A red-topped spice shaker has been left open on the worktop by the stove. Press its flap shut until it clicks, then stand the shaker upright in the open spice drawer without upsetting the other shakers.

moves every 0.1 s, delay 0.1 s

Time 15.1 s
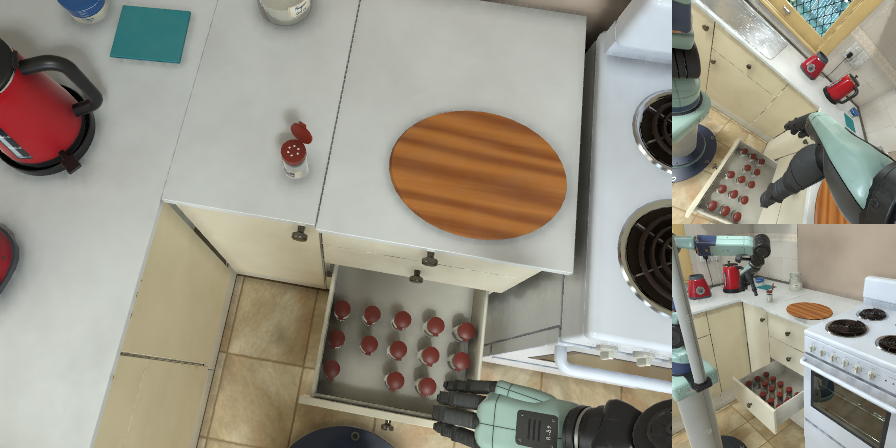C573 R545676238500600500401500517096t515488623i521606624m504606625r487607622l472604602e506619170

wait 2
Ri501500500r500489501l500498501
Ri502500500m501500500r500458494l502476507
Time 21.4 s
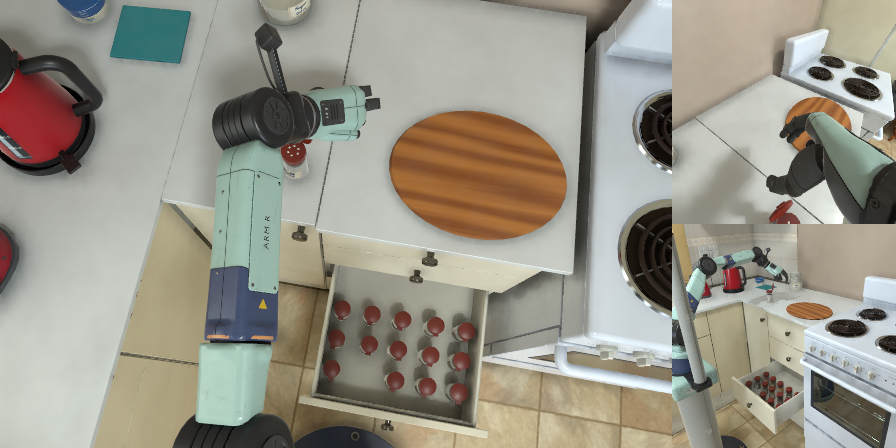C573 R498692358494587550599500511061t515509624i524585625m506585625r490540566l479539560e472655231

R498520500
R494525496
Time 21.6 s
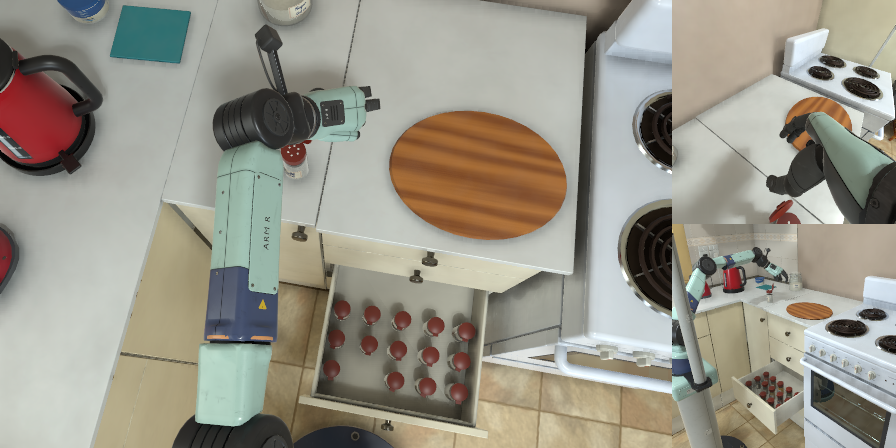C573 R498694358494587550599500511061t515509624i524585625m506585625r490540566l479539560e472655231

R490520490
R487512484
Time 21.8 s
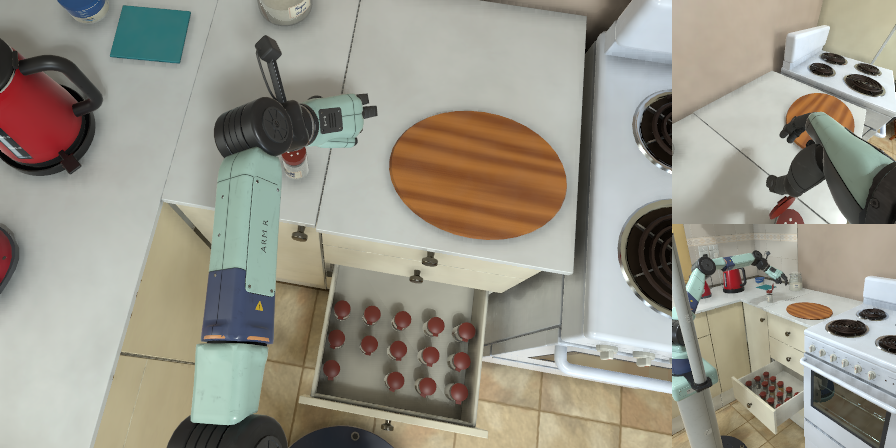C573 R496700357494587550599500511061t515509624i524585625m506585625r490540566l479539560e469655230

R486505480
R485501479
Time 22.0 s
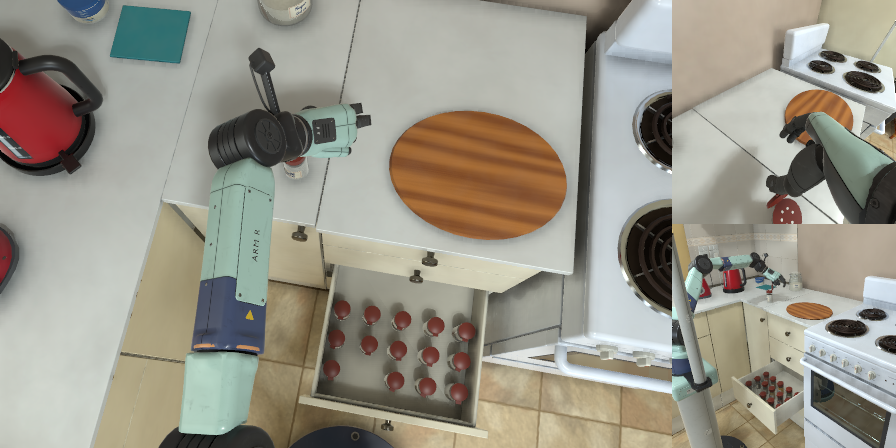C573 R494701354494587550599500511061t515509624i524585625m506585625r490540566l479539560e466652227

R485500479
R487503482
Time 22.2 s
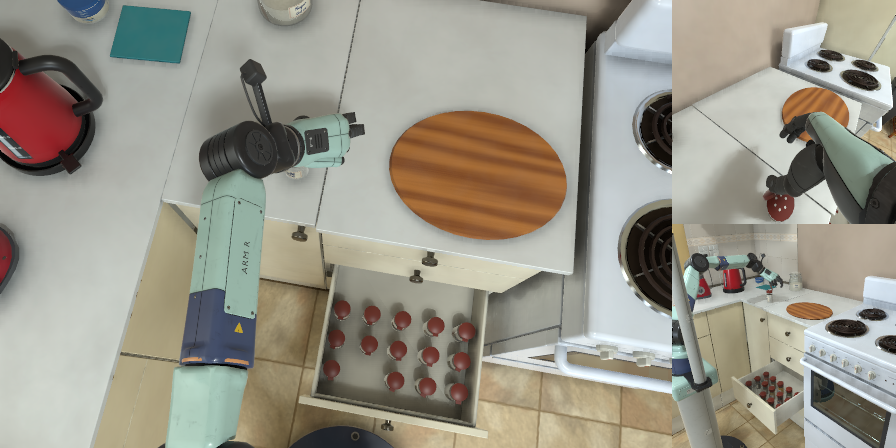C573 R491701350494586550599500511061t515509624i524585625m506585625r490540566l479539560e464649223

R489506484
R492509489
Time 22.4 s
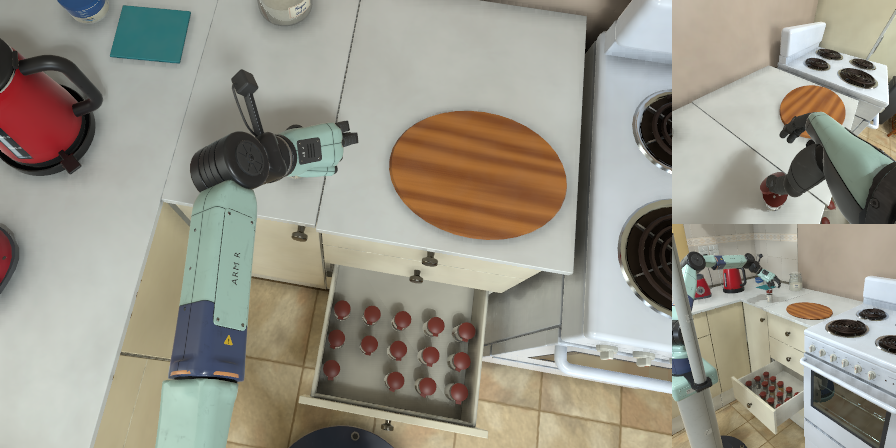C573 R489702347494587550599500511061t515509624i524585625m506585625r490540566l479539560e462648220

R494509492
R497510496
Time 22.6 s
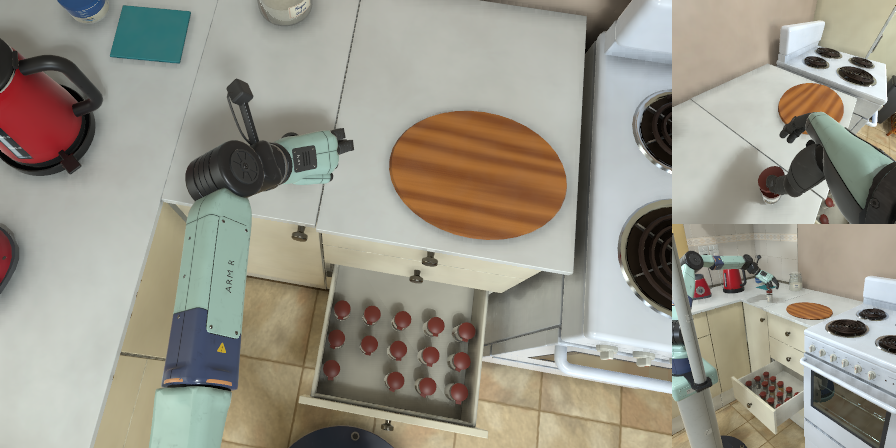C573 R488703345494587550599500511061t515509624i524585625m506585625r490540566l479539560e461647219

R499511497
R500510499
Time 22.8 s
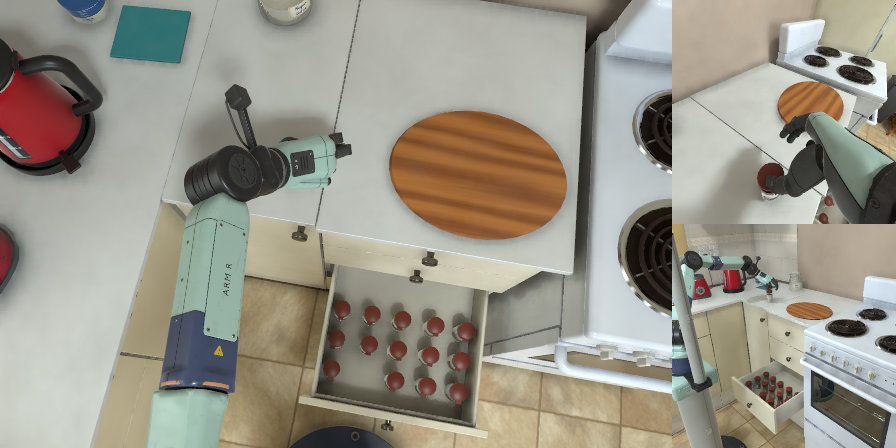C573 R487705344494587550599500511061t515509624i524585625m506585625r490540566l479539560e461647219

R499509500
R500506500
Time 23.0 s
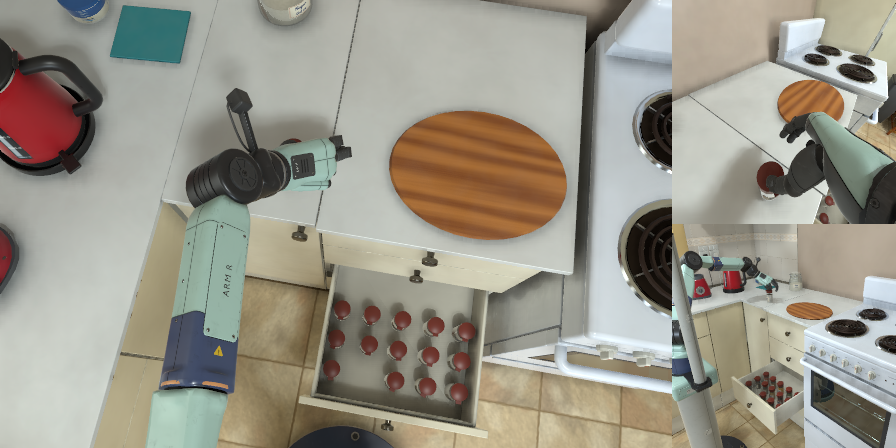C573 R487707344494586550599500511061t516508624i524585625m506585625r490540566l479539560e460648219

hold
hold
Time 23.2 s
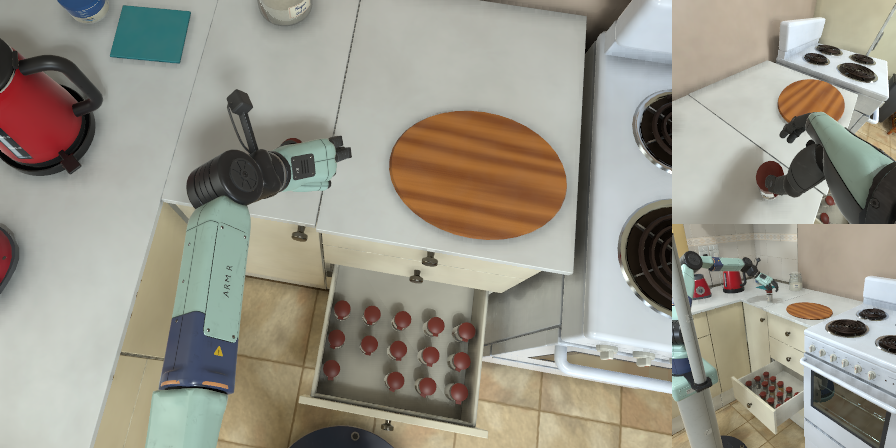C573 R487707344494586550599500511062t517508624i524585625m506585625r490540566l479539560e460647219

Rt498501500
Rt497501500
R498502501
R495497501498500499500
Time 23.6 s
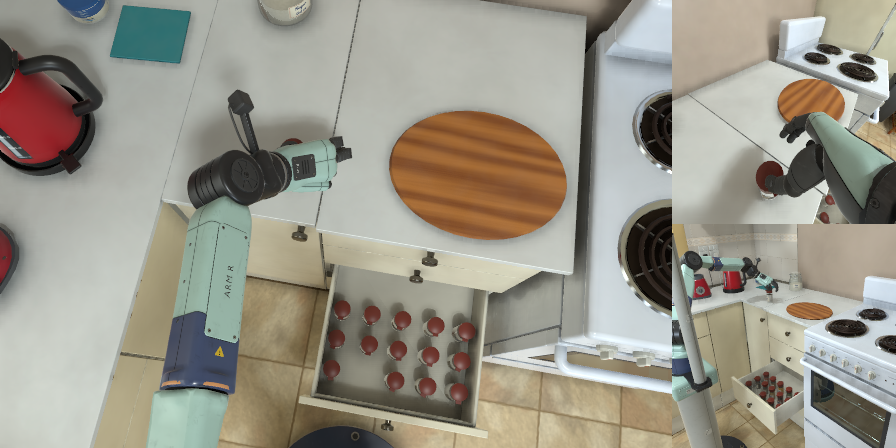C573 R487707344494586550599501511062t516508624i524585625m506585625r490540566l479539560e461647219

R490492502497500499500t497501500
R483492503495500499500
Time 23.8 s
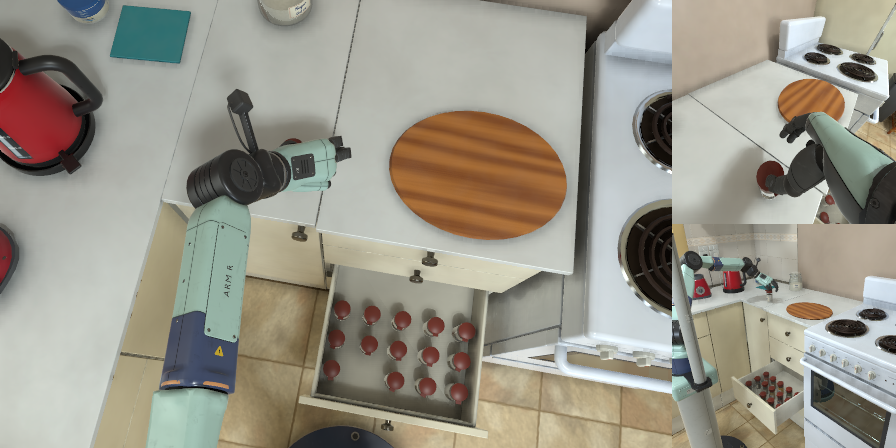C573 R486706344494587549599501512061t515509624i524585625m506585625r490540566l479539560e460648219

R478497504493500499500t501500500
R481508504493500499500
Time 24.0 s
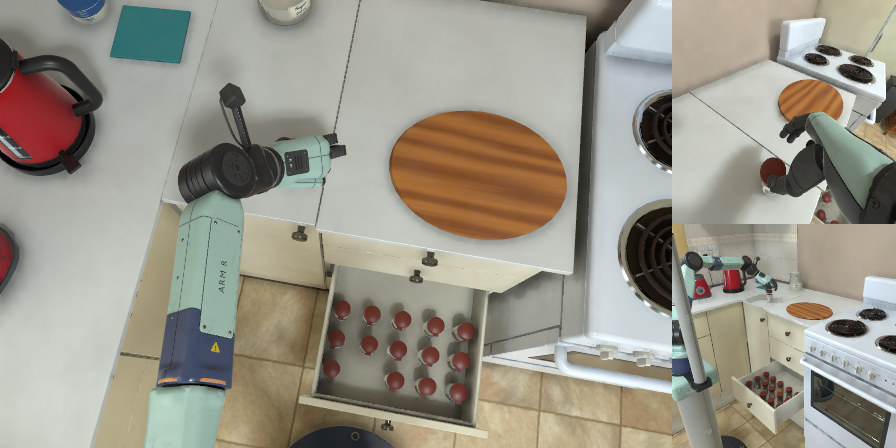C573 R483705345494589546599500511060t514509624i524585625m506585625r490540566l479539560e460650221

R489516503495500499500
R496515501
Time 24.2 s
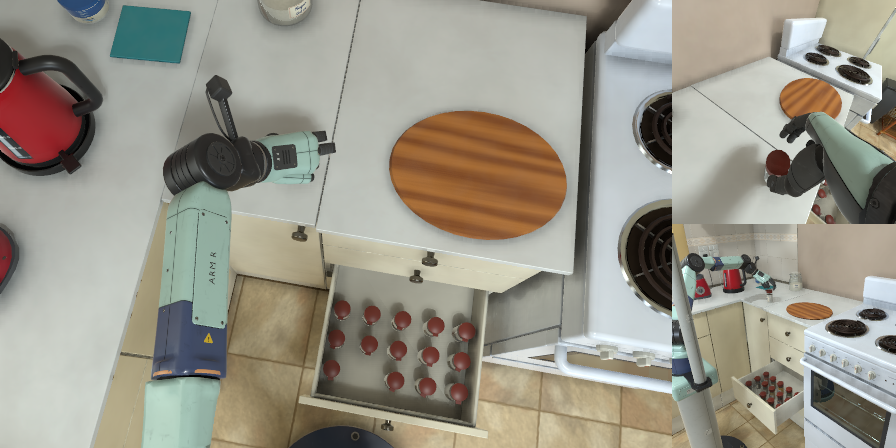C573 R480707345495591542599500511061t515509624i524585625m506585625r490540566l479539560e459652223

R498510500499500500500
R499504500
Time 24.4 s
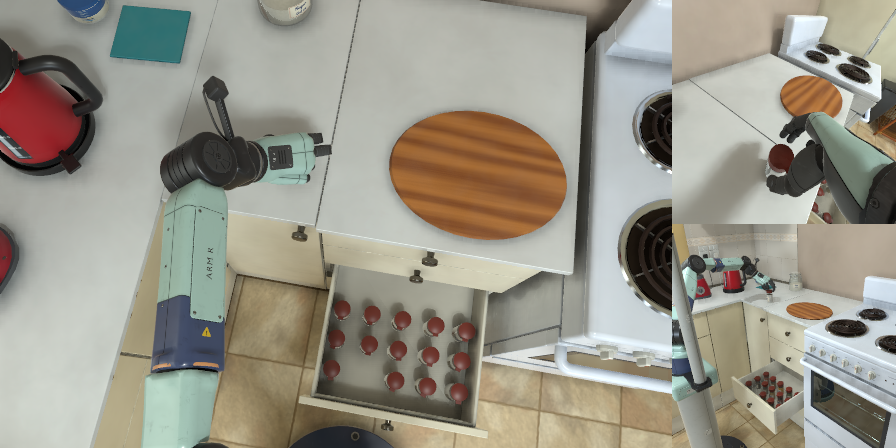C573 R479709345495591541599500511061t515509624i524585625m506585625r490540566l479539560e459653224

hold
hold
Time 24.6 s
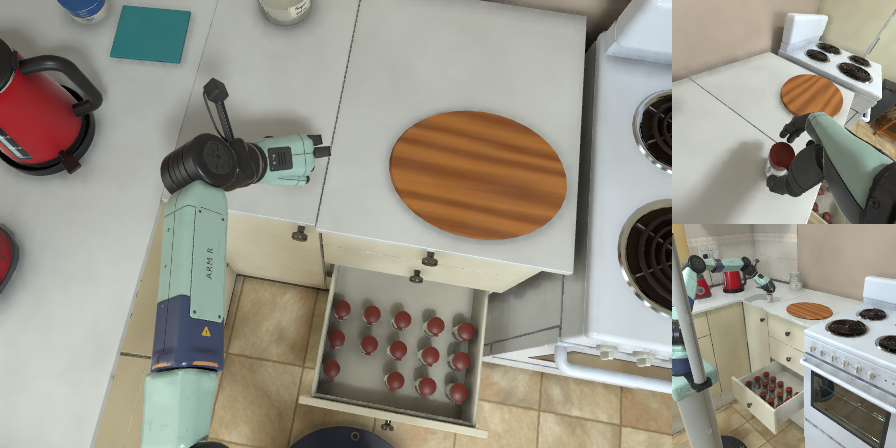C573 R479710345495591541599500511061t515509624i524585625m506585625r490540566l479539560e459653224

hold
R500501499t500512500i500488500m500488500
R500502498
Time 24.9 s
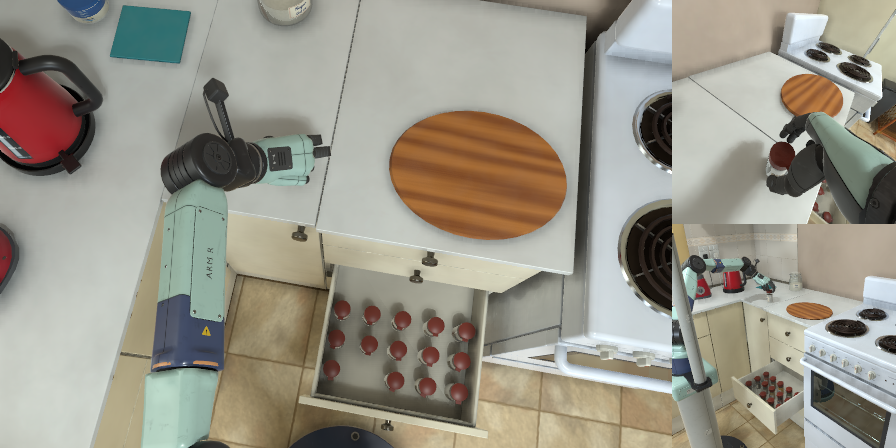C573 R479710345495591541599500511060t515510624i524584625m506584625r490540566l479539560e459653224

R500502498t500511500i500488500m500489500
R500502499t500503500i500499500m500498500r500500499
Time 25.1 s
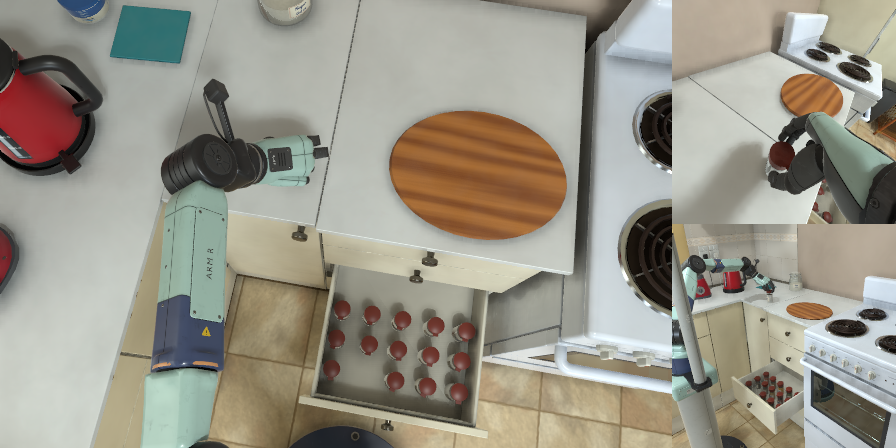C573 R479711345495591541599500511040t515519624i524574625m506575625r490540566l479539560e459653223

Rt501508499i500498499m500497499r500500497l500500498
Rt501515497i499495499m500494498l501500497
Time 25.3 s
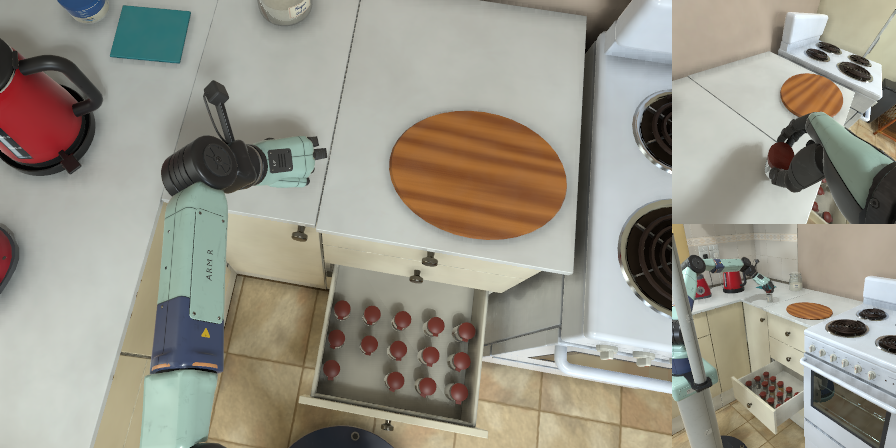C573 R479711345495591541599500511039t515520625i524574626m506574625r490540566l479539559e459653223

Rt501515497i499493499m500493498r500500497
Rt500516496i499490498m500490497r500500497l501501497
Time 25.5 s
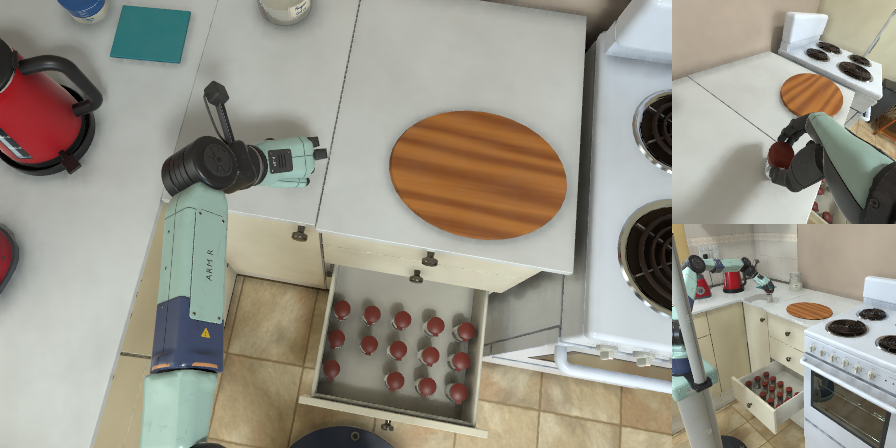C573 R479711345495591541599500511037t516522624i524574625m506574625r490540563l479539557e459653223

Rr500500497
R500498499r500500497l500500498
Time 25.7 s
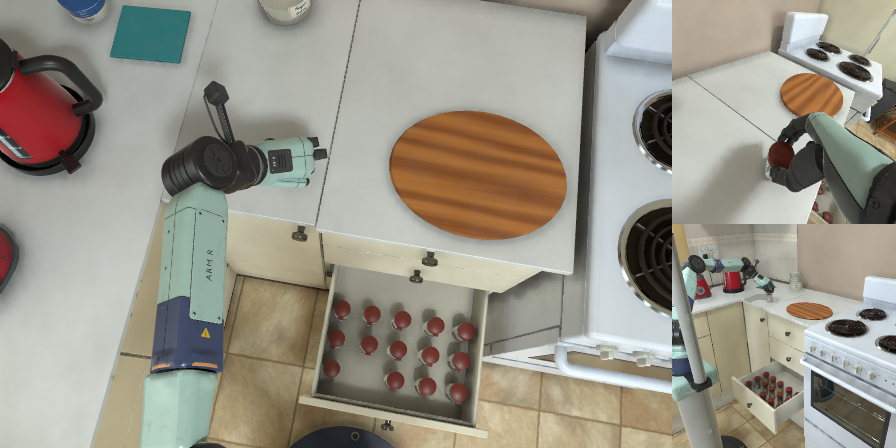C573 R479711345495591541599500511036t515522624i524573625m506574625r490540562l479540556e459653223

R500489498r500500497l500500498
R502479494
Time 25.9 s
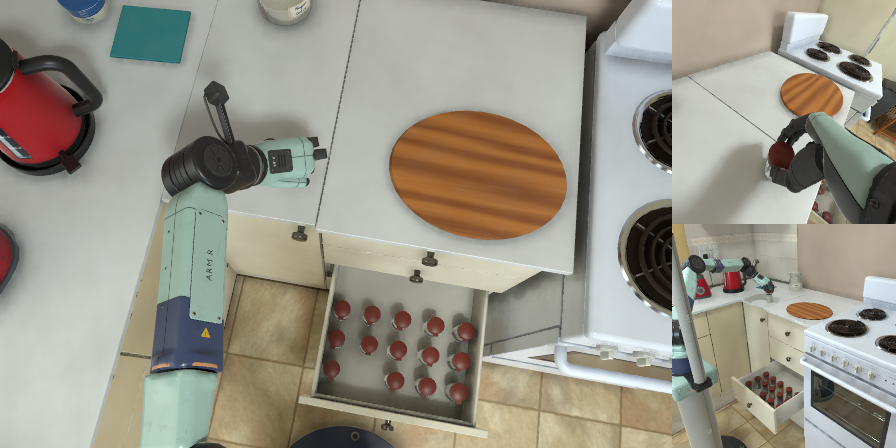C573 R479711345495591540599500511036t515522624i524572625m506573625r490540560l479540554e459653223

R508473480500503500500m500491498r500501498l500501498e506479482
R514475464500506500500
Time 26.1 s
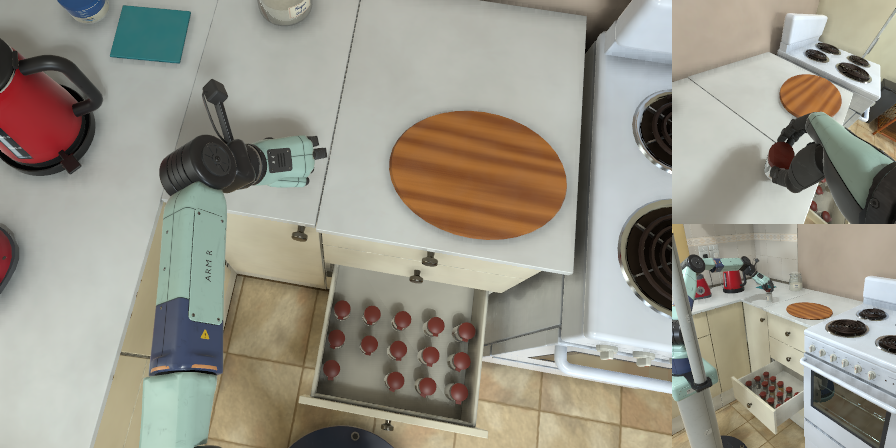C573 R479707344495591541599500511036t515521624i524572625m506573625r490540559l479540553e460650221

R519483450500509500500
R521492444500511500500t502517497i499492499r500501499l500501499
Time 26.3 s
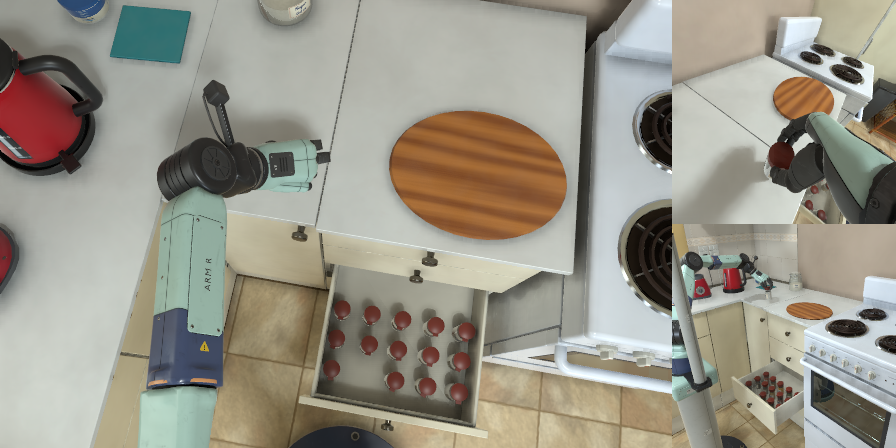C573 R482702336497591541600500507036t515521624i524572625m506573625r490541558l479541552e460644214

R523500441499513500500
R523505441499513500500
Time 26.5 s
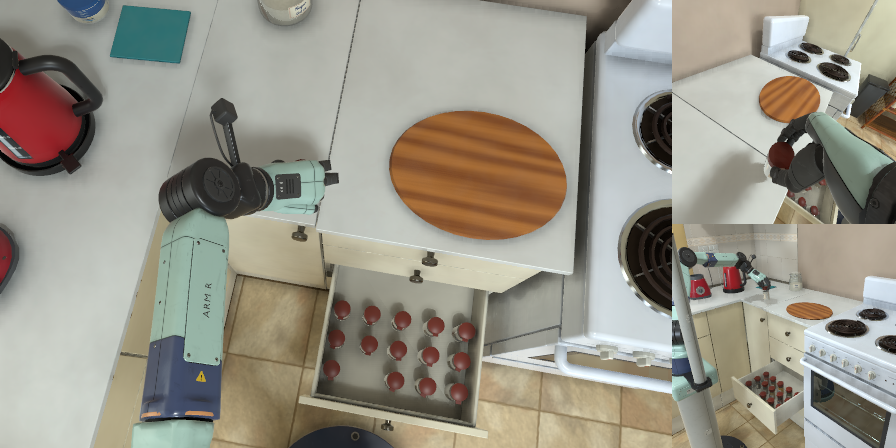C573 R486701326500591541600501500036t515521624i524572625m506573625r490541557l478541552e460638206

R523511442499514500500r499501499
R522518444499515499500
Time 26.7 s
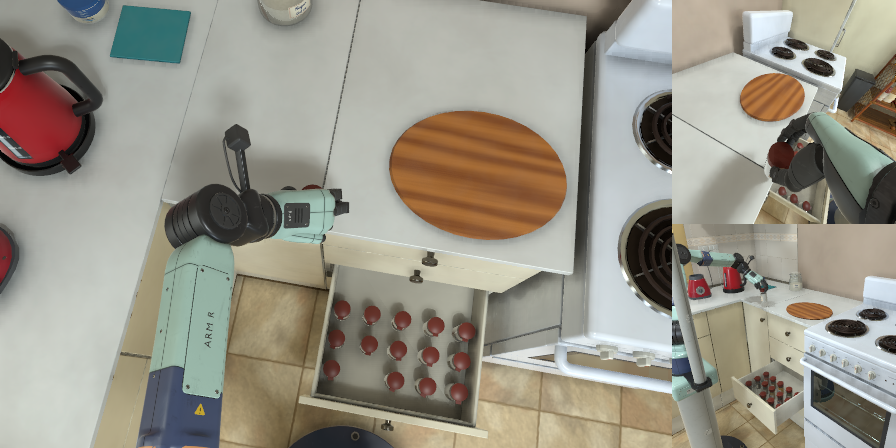C573 R491702315503591541600501492036t515521624i524572625m506573625r490542557l478542551e460634199

R521527447499516499500
R519534451499516499500
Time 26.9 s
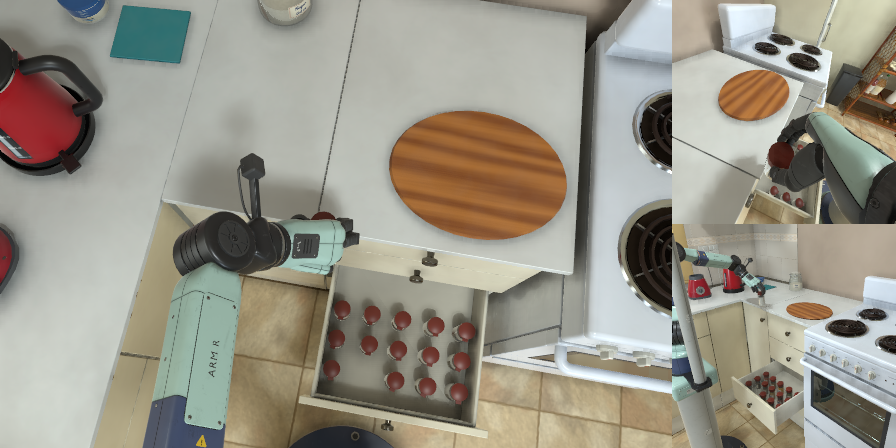C573 R494705308506591541599501485036t515521624i524572625m506573625r490542556l478542551e460633196

R517541455500517500500
R515547460500517500500e491505501
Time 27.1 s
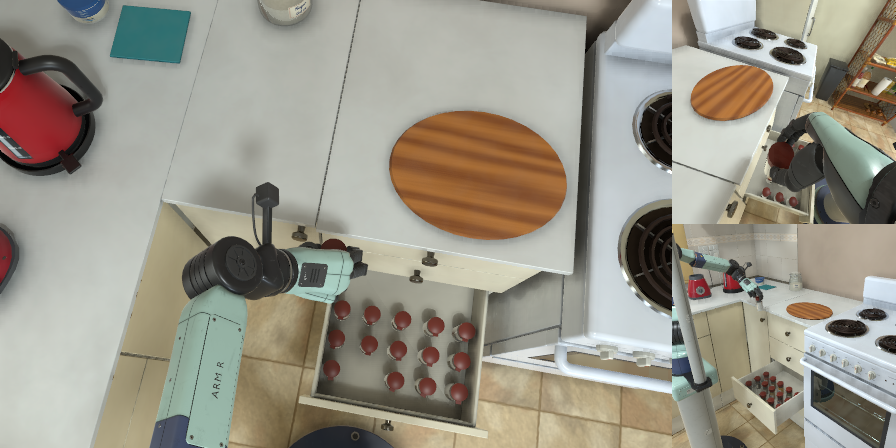C573 R499712296511591539596500473036t515522624i524572625m506573625r490542556l478542551e459632192

R513551465500518500500
R512553469499517500500
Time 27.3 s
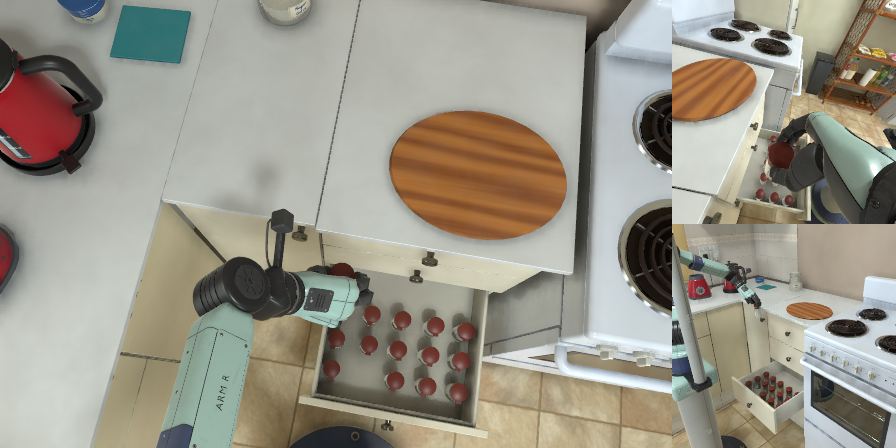C573 R502721289515591538593500462036t515522624i524572625m506573625r490542556l478542551e457633193

R510555472499517500500
R509557475499517500500
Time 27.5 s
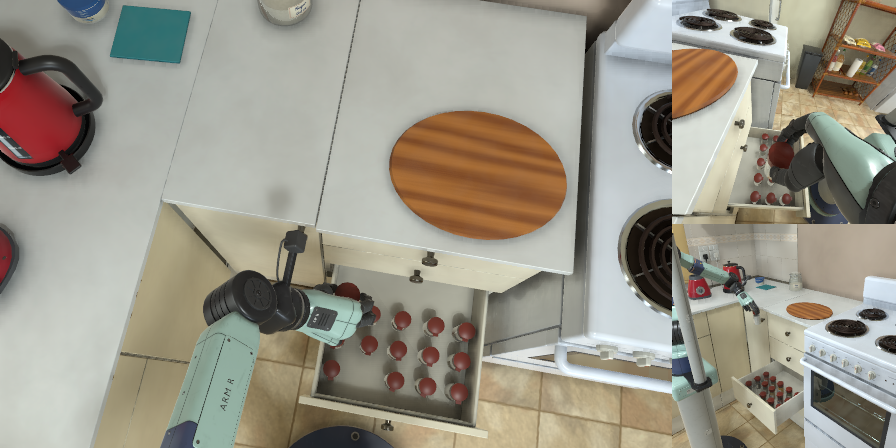C573 R504731284519591536588500453036t515522624i524572625m506573625r490542556l478542551e453637196

R508559478499517500500t501516496r500501499
R507560481500517500500e484531533
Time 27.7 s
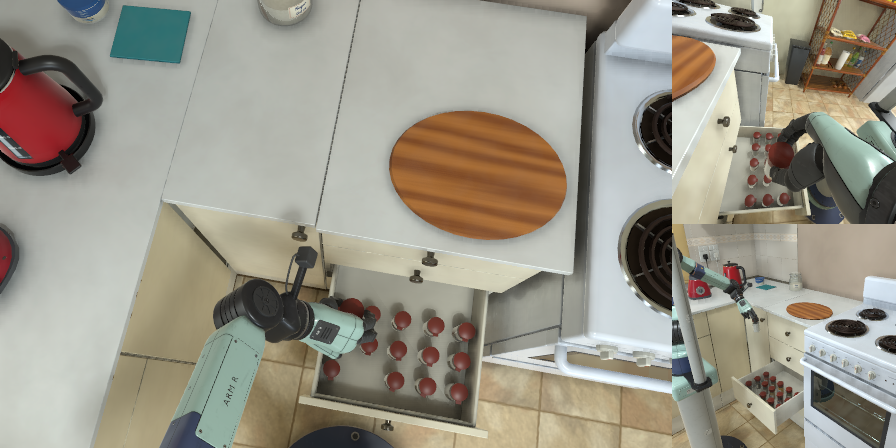C573 R505741279523591534582500443036t515522624i524572625m506573625r490542556l478542551e449642201

R507560482500517500500
R506560482500517501500
